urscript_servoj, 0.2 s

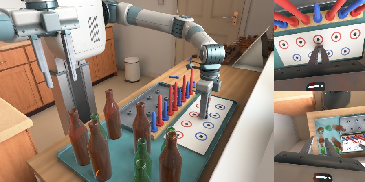R joints 103 66 -79 117 -74 108 -111, 485 -382 313, 0 0 -100, 26 97 0, 50. L joints 80 15 -90 66 -98 84 -128, 721 70 31, 0 0 -100, 0 100 0, 14. Torso joints 713. Base. Camera 909 -606 498, -55 69 -47, 80 60 -5
servoj([1.8045, 1.1492, -1.3773, 2.0348, -1.2935, 1.8888, -1.9426]) # right
rq_move(155) # right
servoj([1.3976, 0.2540, -1.5763, 1.1582, -1.7067, 1.4577, -2.2298]) # left
rq_move(228) # left
set_torso([0.713])
set_base([0.000, 0.000, 0.0000])

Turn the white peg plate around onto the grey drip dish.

servoj([1.8049, 1.1505, -1.3768, 2.0367, -1.2929, 1.8888, -1.9418]) # right
servoj([1.4374, 0.2626, -1.5618, 1.1848, -1.6826, 1.4975, -2.2165]) # left
rq_move(255) # left
set_base([0.000, 0.000, -0.0003])
